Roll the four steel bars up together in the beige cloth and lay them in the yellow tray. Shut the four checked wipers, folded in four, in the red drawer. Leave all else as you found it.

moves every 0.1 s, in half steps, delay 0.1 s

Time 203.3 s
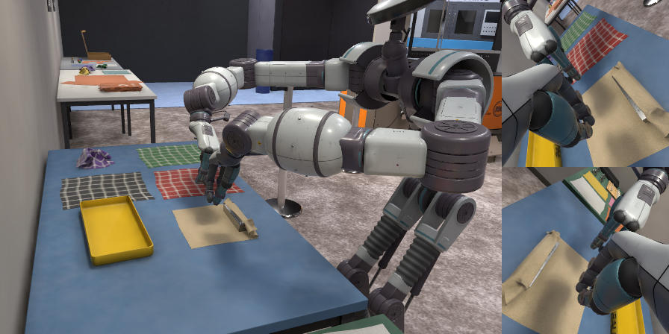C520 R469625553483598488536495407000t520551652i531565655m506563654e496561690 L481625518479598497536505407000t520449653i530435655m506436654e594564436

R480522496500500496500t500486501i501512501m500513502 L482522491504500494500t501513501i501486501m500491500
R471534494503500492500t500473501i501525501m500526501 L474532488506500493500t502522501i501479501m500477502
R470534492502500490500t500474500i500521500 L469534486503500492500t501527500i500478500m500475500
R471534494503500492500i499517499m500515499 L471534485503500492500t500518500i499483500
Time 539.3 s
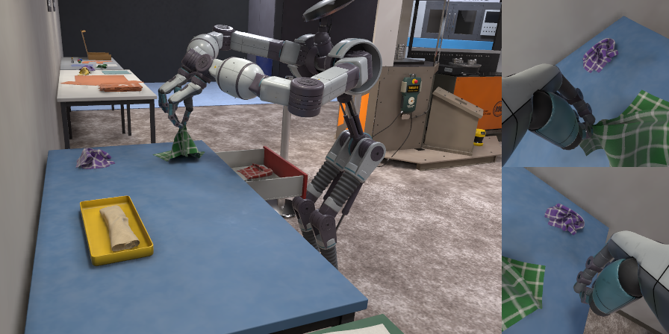C520 R416613728503600503407503464000t520557649i533564654m505562653e466533848 L435612674504600500593496536000t522449652i532434654m505435653e550570614

Rt500493502i498502501m500503501
Rt500492502i500502501
R500498500t500493501m499503501
hold
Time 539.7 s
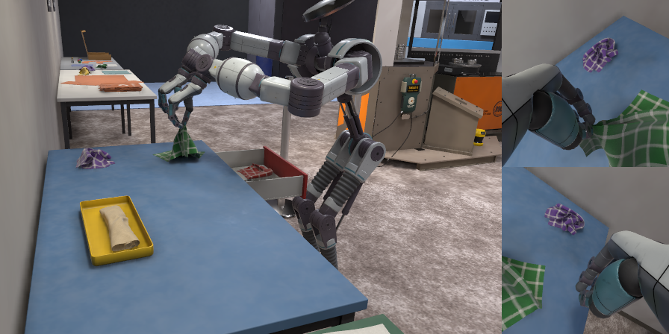C520 R416612728503600503407503464000t520550651i531567655m505565654e466533848 L435612674504600500593496536000t522449652i532434654m505435653e550570614

Rt501510497i499493497m500497499
Rt503522492i499485493m501492496
Rt504527489i498482491m501491495
Rt500490503i499502501m500502501
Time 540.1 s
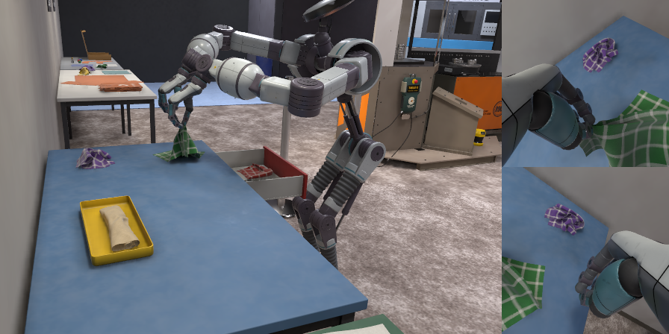C520 R416612728503600503407503464000t520556649i533564653m505562653e466533848 L435612674504600500593496536000t522449652i532434654m505435653e550570614

Rt500491503i498503502
Rt500490503i499506502m500507502
R503512496496504500500t500492502i500508501m501509501
R508528494486508498500t500491501i500510500m501511501
